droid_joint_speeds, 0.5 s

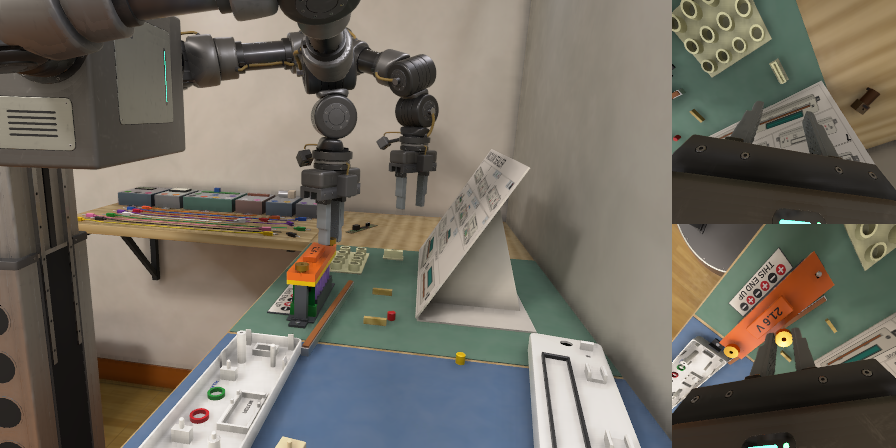R joints 103 0 -113 102 -65 8 -133, 457 -17 125, 0 0 -100, 58 81 0, 22. L joints 101 22 -118 70 -71 18 90, 629 260 142, 0 0 -100, 76 66 0, 55. Torso joints 769. Camera 498 -830 337, -4 97 -23, 100 5 3

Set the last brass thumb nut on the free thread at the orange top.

[-0.02, -0.36, -0.03, -0.30, 0.06, 0.10, -0.51, 0.88, 0.00, 0.00, 0.00, 0.00, 0.00, 0.00, 0.00, 0.50, 0.000]
